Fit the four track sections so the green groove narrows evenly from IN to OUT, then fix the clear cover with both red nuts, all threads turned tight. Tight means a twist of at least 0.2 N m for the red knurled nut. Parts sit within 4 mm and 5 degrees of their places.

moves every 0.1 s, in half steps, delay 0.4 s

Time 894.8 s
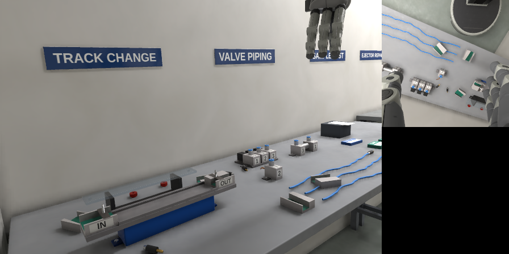C509 R599482442500600500439500421152t500408676i530590678m500590678r470590678e622378352

hold
B500500502
B500500507
B500500515
B500500523
B500500530
R498500500 B500500537
B500500544
R498500498 B500500550
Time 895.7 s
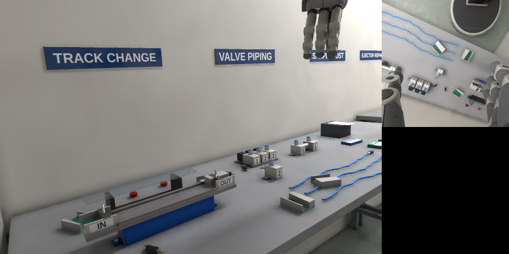C509 R595482441500600500441500419152t500408676i530590678m500590678r470590678e622378352

B500500555
B500500561
B500500566
B500500570
B500500573
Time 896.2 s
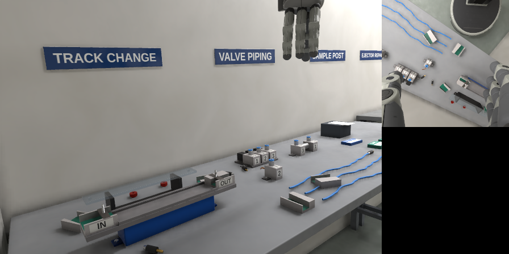C509 R572482433500600500457500410152t500408676i530590678m500590678r470590678e615378351

B500500576
B500500579
B500500581
B500500582
B500500582
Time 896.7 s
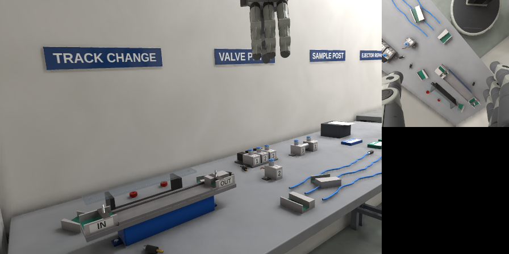C509 R545482417500600500480500402152t500408676i530590678m500590678r470590678e607378348

B500500583
B500500582
R500500498 B500500581
B500500578
B500500575
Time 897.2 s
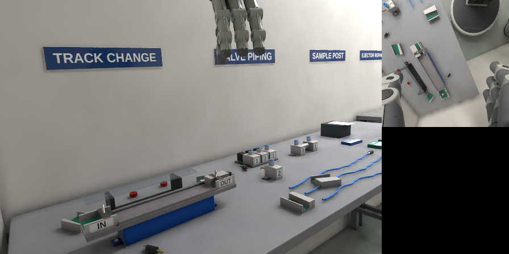C509 R518482388500600500511500401152t500408676i530590678m500590678r470590678e598378341

B500500572
B500500568
B500500563
R500498502 B500500557
B500500552
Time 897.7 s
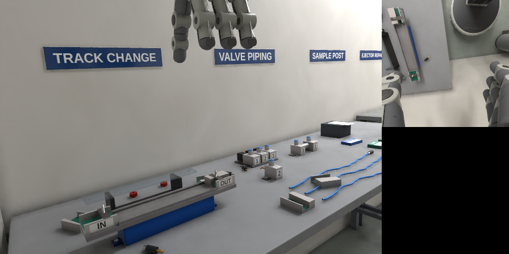C509 R501482353500600500540500408152t500408676i530590678m500590678r470590678e591378332

B500500546
B500500540
B500500533
B500500525
R500500502 B500500518
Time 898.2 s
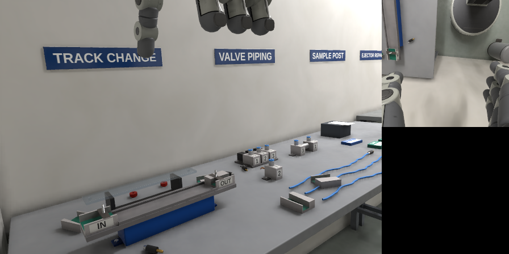C509 R496482325500600500560500420152t500408676i530590678m500590678r470590678e588378324

B500500511
R500500502
B502500496
B504500488
B507500479
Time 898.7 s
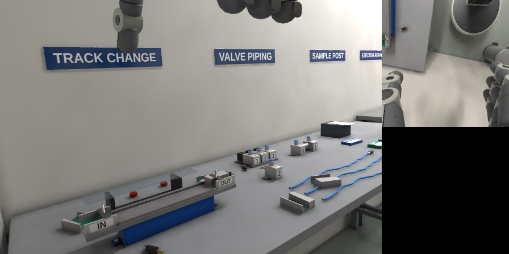C509 R495482312500600500568500426152t500408676i530590678m500590678r470590678e588378320

B509500471
R498500502 B512500464
B514499457
B517499450
R500502500 B519499445
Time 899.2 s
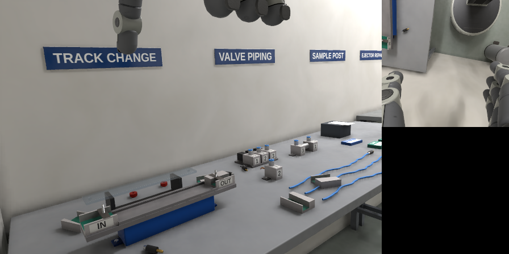C509 R494482316500600500565500424152t500408676i530590678m500590678r470590678e587378320

B521499440
R500500502 B522499434
B524498429
B525498425
B526498424
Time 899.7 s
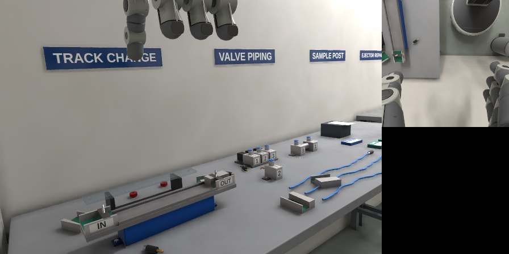C509 R488482337500600500547500412152t500408676i530590678m500590678r470590678e580378322

B527498422
B528498420
B528498419
B528498418
B527498419
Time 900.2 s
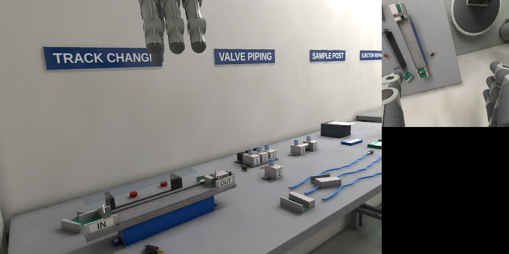C509 R488482364500600500523500403152t500408676i530590678m500590678r470590678e574378325

B527498421
B526498423
B525498427
B524498431
B522498435
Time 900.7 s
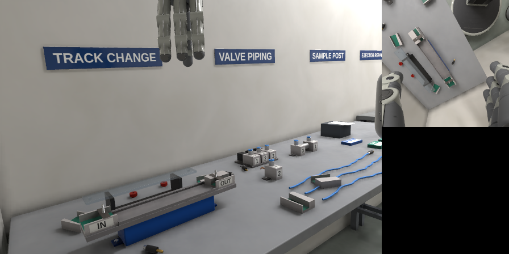C509 R497482395500600500492500400152t500408676i530590678m500590678r470590678e566378332

B520498441
B518498446
B516499453
R500500498 B514499460
B512499466
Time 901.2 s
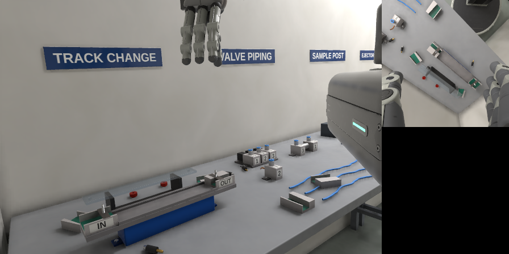C509 R512482418500600500466500406152t500408676i530590678m500590678r470590678e562378339

B509499473
B506499481
R500498500 B504499488
R498498498
hold
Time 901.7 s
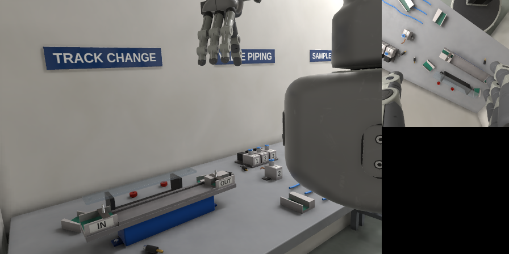C509 R524482430500600500451500413152t500408676i530590678m500590678r470590678e560378344

hold
hold
hold
hold
R488506497500504500500t500505500i500494500m500494500r500494500 B500500500
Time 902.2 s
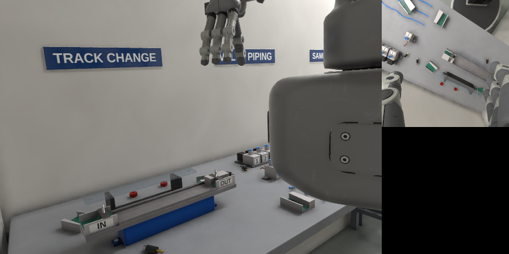C509 R526482431500600500449500414152t500408676i530590678m500590678r470590678e560378345

R474512494500510500500t500512500i500488500m500488500r500488500
R451524489500518500500i500489500m500489500r500489500
R429534484500526500500t500510499i500490499m500490499r500490499
R415542479500532500500t500508499i500490499m500490499r500490499
R406548478500534500500t500507500i500489500m500489500r500489500
R404550476500534500500t500506500i500488500m500488500r500488500
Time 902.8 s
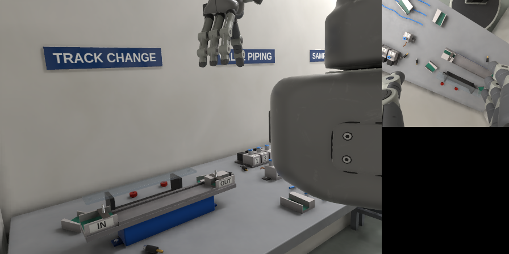C509 R523483431500600500445500416147t500413677i530584679m500584679r470584679e559378346

R404550478500534502500t500507500i500488500m500488500r500488500
R404550478502536502500t500508500i500488500m500488500r500488500
R404550478502536502500t500508499i500488500m500488500r500488500
R406550476500534502500t500509499i500495500m500495500r500495500
R408552478500534502500t500510500i500495500m500495500r500495500
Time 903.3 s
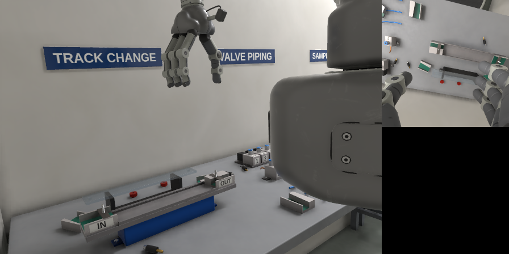C509 R500495426501600499423500436117t500426676i530566678m500566678r470566678e554382356

R409554480502534502500t500511500
R409556480502534502500t500501500i500498500m500498500r500498500e440538540
R409556480500534502500t500510500i500493500m500493500r500493500
R409558480500534502500t500504500i500499500m500499500r500499500
R411560480502534502500i500501500m500501500r500501500
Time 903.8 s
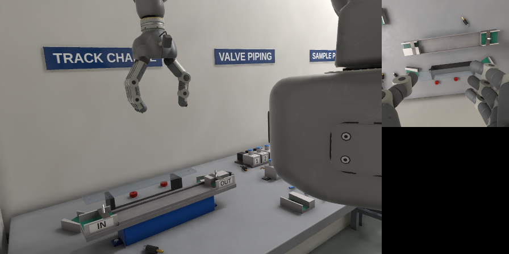C509 R474509419501600499406500465092t500437676i530553678m500553678r470553678e541389368

R413562479502532502500t500502500
R415564481500530502500
R417566483500530502500
R419570483502530502500
R423574483502530502500
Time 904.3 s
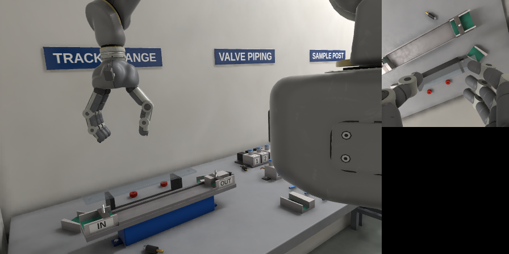C509 R447527413501600500400501500081t500446676i530550678m500550678r470550678e517404378

R429580484502528502500
R435584488500524502500
R447588489500520502500e448578505
R459588493502516502500
R478570497
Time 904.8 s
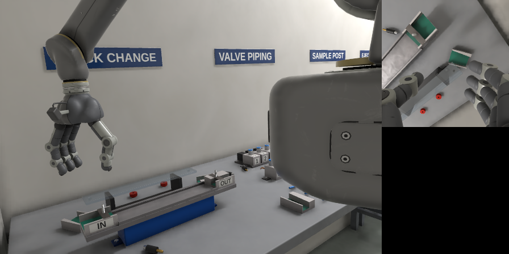C509 R426545408501600500403501526080t500447676i530551678m500551678r470551678e500418379

R490544503500504502500
R498520504500502502500
hold
R502500500
hold
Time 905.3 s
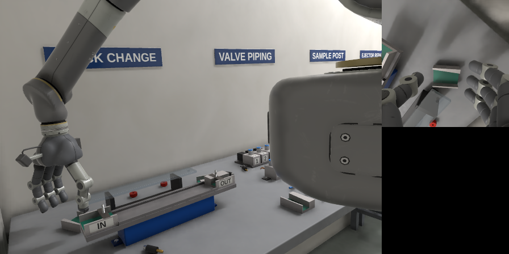C509 R413567405501600500409501541080t500447676i530551678m500551678r470551678e486437379

R500502502
R500514502
R500530500
R500536500
R500532502t500504500i500496500m500496500r500497500
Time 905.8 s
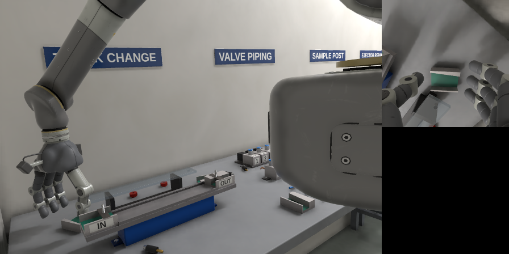C509 R413570405500600500409500542080t500447676i530551678m500551678r470551678e486439380

R502526500t500507500r500496500
R500518500t500503500i500497500m500497500r500497500
R500510500t500509499i500495500m500495500r500495500
Rt500499500i500499500m500499500r500499500
hold
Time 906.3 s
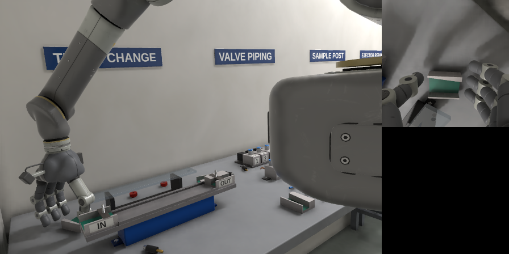C509 R413578406501600500409501542078t500448676i530549678m500549678r470550678e484445380

Rt500501500i500497500m500497500r500497500
Rt500510499i500495500m500495500r500495500
Rt500522496i500490499m500490499r500490499
Rt500529493i500486498m500485498r500486498
R498500500t500520495i500492498m500488498r500492498
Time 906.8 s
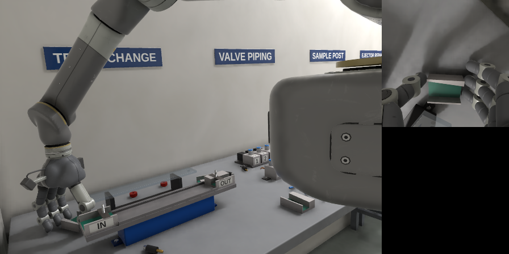C509 R413580406500600500409500542071t500452676i530546678m500546678r470546678e483446380

R490500505t500514497i500495499m500484498r500493499
R481500509t500507500i500502501m500487499r500495500
R473500512t500504500i500504501m500488499r500496500
R469500514t500503500i500505501m500489499r500498500
R467500514t500503500i500504501m500491499r500500499
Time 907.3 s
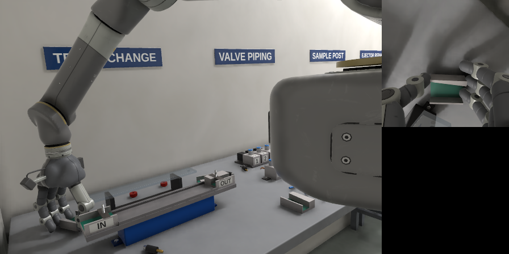C509 R413580406500600500409500542064t500461675i530533676m500548678r470540678e483446380

R465502516t500502500i500503501m500492499r500501500
R471500514t500502500i500503500
R477500511t500502500i500501500m500495500
R486500505t500501500m500499500r500499500
Rt500500499i500499500m500501500r500500499
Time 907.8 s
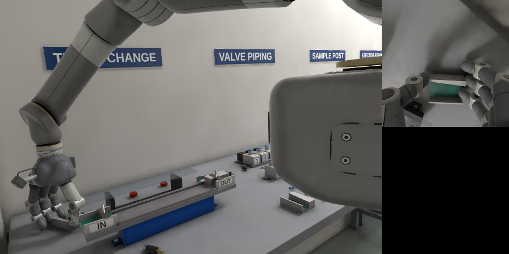C509 R405580409500600500409501542065t500458676i530537678m500547678r470539678e480453379

R500500500500500502500t500499500i500501500m500503500r500502500
Rt500497500i500503500m500504500r500504500
Rt500496500i500505500m500505500r500505500
Rt500493500i500509500m500505500r500507500
Rm500502500r500506500
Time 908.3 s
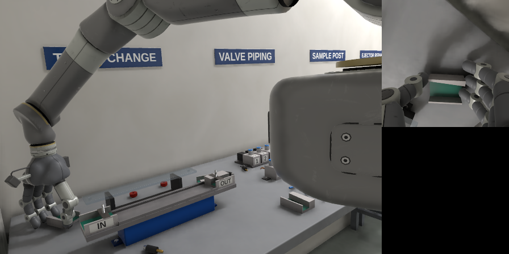C509 R401580411500600500409500542068t500456676i530539678m500548678r470540677e478459378

Rm500498500
Rm500496500
hold
hold
R500484502500496500500
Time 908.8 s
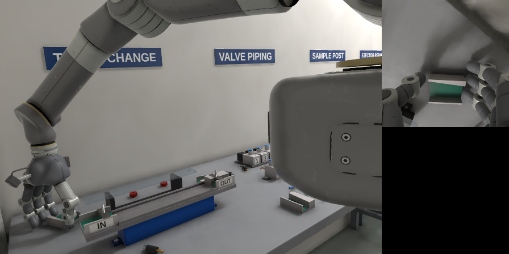C509 R401580411500600500409500542079t500451676i530547678m500553678r470547678e478459378

R500468502500492500500t500504500i500496501m500496500r500496501
R502456504500480500500t500505500m500495500
R504456504500462500500i500496500m500495500r500496500
R502458508500446500500t500507499i500496499m500496499r500496499
R502468508500434498500t500501500i500499500m500499500r500499500
R503478510500426498500m500499500e517498515
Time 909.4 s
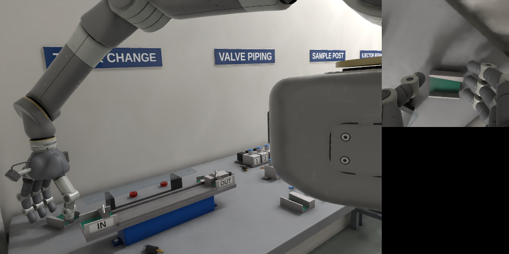C509 R400575412499600500407500537073t500451676i530547678m500548678r470547678e479456378

R503484510500422500500
R505490512500422500500
R503494510500424500500
R503500510500424500500
R503502510500428500500
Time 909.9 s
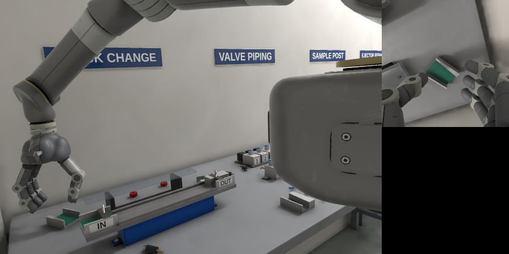C509 R401566414500600500402500479065t500455676i530544678m500544678r470544678e482451381

R503508510500440500500
R502516506500452500500
R502524504500468500500
R500526502500484500500
R500514502
